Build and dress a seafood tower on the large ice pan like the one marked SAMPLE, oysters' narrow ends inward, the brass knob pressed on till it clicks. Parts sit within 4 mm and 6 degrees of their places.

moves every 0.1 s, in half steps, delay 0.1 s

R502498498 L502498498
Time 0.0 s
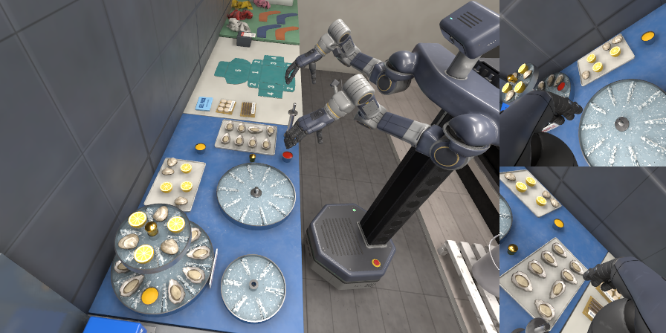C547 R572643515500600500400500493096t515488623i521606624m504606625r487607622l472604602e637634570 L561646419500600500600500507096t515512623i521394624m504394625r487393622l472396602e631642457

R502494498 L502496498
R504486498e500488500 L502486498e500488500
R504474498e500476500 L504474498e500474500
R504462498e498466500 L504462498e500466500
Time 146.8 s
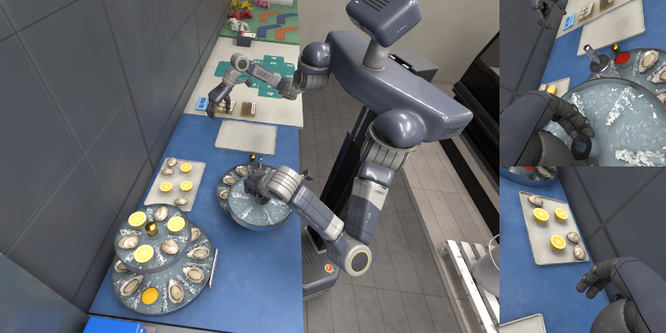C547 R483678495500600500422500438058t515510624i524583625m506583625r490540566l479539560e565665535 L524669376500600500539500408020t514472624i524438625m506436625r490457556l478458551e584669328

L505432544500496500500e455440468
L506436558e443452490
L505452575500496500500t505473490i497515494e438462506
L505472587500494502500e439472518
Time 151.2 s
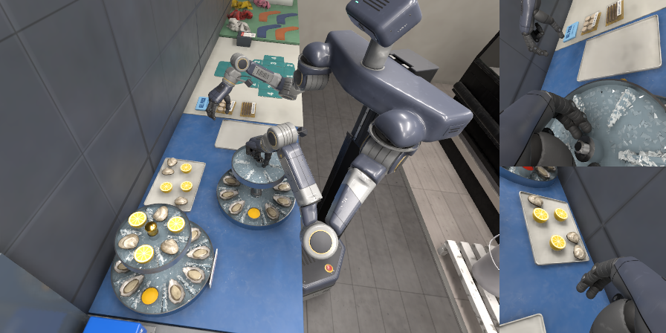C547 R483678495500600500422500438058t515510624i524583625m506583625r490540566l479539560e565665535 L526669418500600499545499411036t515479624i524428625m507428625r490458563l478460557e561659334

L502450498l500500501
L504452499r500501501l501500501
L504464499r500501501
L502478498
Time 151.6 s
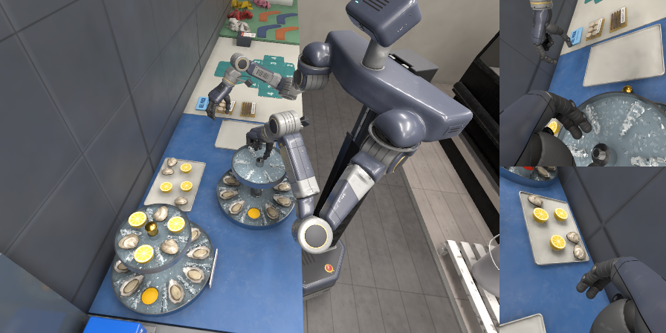C547 R483678495500600500422500438058t515510624i524583625m506583625r490540566l479539560e565665535 L526660418500600499545499411036t515479624i524428625m507428625r490459565l478460558e555653334

L502488498l500501501
hold
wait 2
B500500497
B500502488
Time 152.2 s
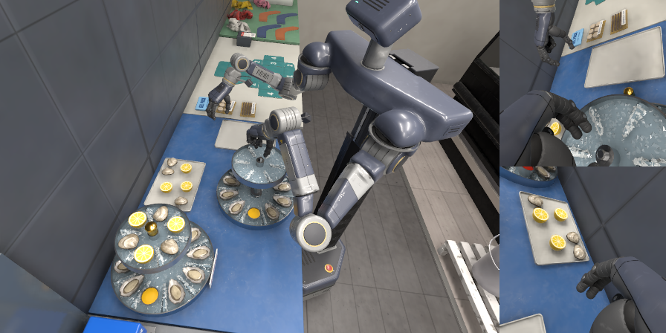C547 R483678495500600500422500438058t515510624i524583625m506583625r490540566l479539560e565665535 L526657418500600498545499411036t515479624i524428625m507428625r490460566l479461559e554651335

B501504475
B501507463
B501508452
B501510443
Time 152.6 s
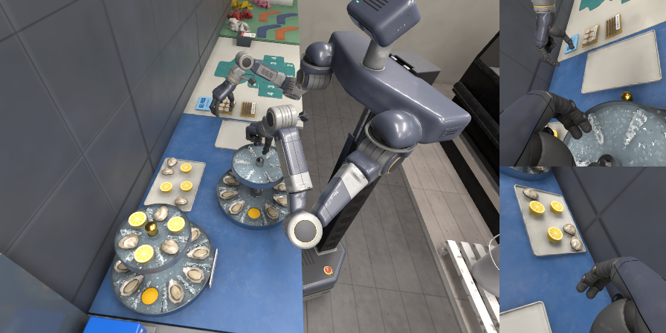C547 R487678501500600500418500442058t515510624i524583625m506583625r490540566l479539560e573665536 L525657421500600498540499408036t515479624i524428625m507428625r490460566l479461559e547651337

B502511435
B502512430
B502512427
B502512427
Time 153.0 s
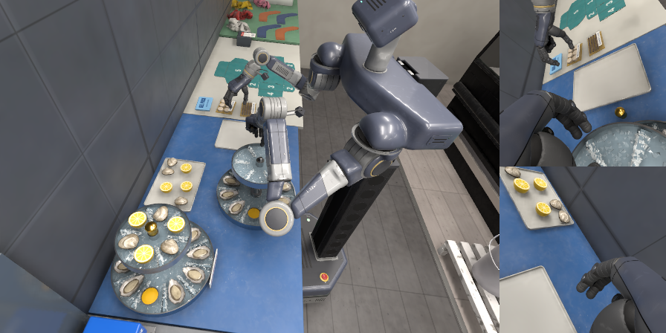C547 R505678520500600500408500461058t515510624i524583625m506583625r490540566l479539560e594665536 L525657433500600499520499402036t515479624i524428625m507428625r490460566l479461559e530651346

B502512428
B502512432
B501510439
B501509447
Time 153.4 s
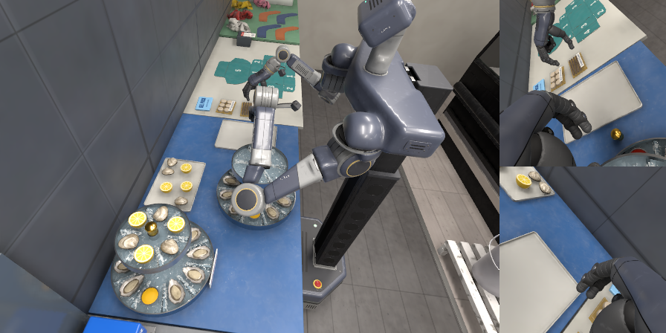C547 R527678535500600500402499482058t515510624i524583625m506583625r490540566l479539560e618665531 L528657446499600499497499400036t515479624i524428625m507428625r490460566l479461559e513651360

B501507457
B501505468
B500503481
hold
